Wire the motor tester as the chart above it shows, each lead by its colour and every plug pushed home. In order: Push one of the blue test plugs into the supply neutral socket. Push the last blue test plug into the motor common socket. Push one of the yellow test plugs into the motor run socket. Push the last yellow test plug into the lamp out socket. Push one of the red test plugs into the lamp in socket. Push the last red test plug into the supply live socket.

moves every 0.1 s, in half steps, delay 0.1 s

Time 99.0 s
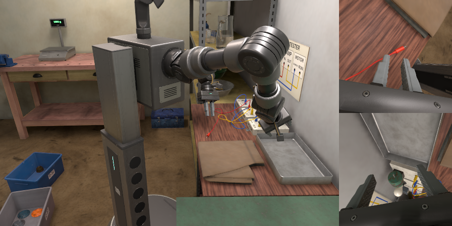C525 R612633491549567556418557504077e558537419 L549649557502582442407481469022e512589648

L492528484497554478500
L494522490496540482500
L496516494496530488500
L498508498498516494500
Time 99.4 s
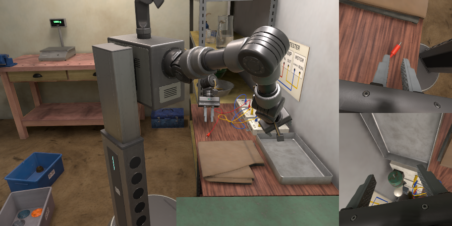C525 R612633491549567556418557504077e558537419 L547655554493581442400496507022e515589643

L500504500500506498500
hold
hold
hold
L498506488500500500504
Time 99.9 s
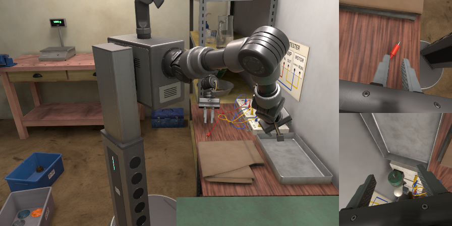C525 R612633491549567556418557504077e558537419 L547656554491581442401499515022e516588642

L495514476500502500500
L493522466500504500500
L495530466500506500500
L497534472500506498500
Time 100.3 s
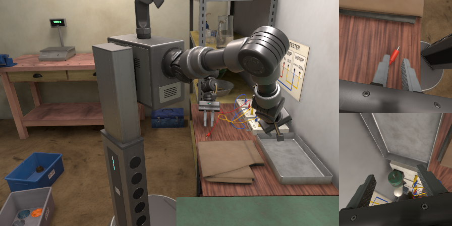C525 R612633491549567556418557504077e558537419 L546659549490581442401499516022e517590638

L496534482
L498530492500502500500
L498528498
L500522498
